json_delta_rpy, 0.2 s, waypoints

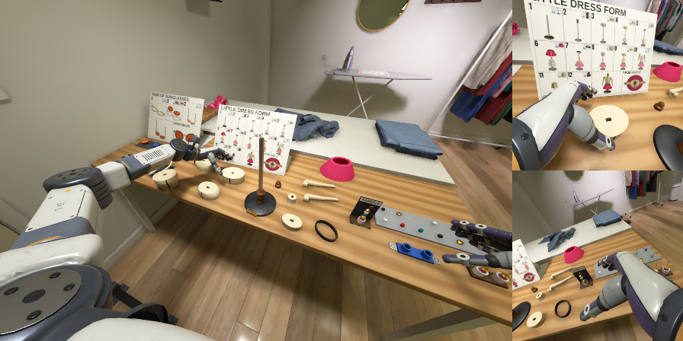R 479 -292 215, 35 74 -57, 91 -43 0, 96, tips 15 -12 123, 21 106 124, 4 106 125, -13 107 122, -28 104 102. L 660 420 82, 12 -69 -71, -99 -12 -5, 96, tips 15 12 123, 21 -106 124, 4 -106 125, -13 -106 122, -28 -102 103. Base. Head 23 39. Camera 128 34 573, 71 31 -63, 40 -92 0

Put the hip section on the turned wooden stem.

{"left": {"position": {"x": 2.2, "y": -14.8, "z": -27.2}, "rotation": {"roll": -0.5, "pitch": -0.2, "yaw": 0.0}, "thumb": {"thumb_x": 0.0, "thumb_y": 0.1, "thumb_z": 0.0}, "middle": {"middle_x": 0.0, "middle_y": -0.1, "middle_z": 0.0}, "ring": {"ring_x": 0.0, "ring_y": -0.2, "ring_z": 0.0}, "little": {"little_x": -0.4, "little_y": -1.9, "little_z": -1.5}}}
